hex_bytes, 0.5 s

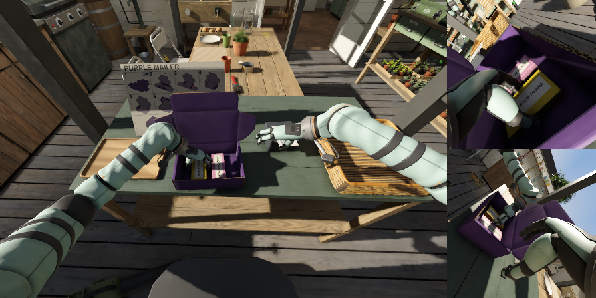R 148 407 347, -21 93 29, -95 -26 14, 64, tips 13 1 104, 18 77 105, 4 78 105. L -95 558 360, 0 100 0, -100 0 -7, 57, tips 13 -4 105, 18 -73 106, 3 -73 105. Base. Head 0 45. Camera 578, 0 78 63, 100 0 0

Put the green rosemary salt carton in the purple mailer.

8008008008008008003628008008008008008008008008008008008008008008002FE7FE8268008017CE8007FF7C3800800800800800800
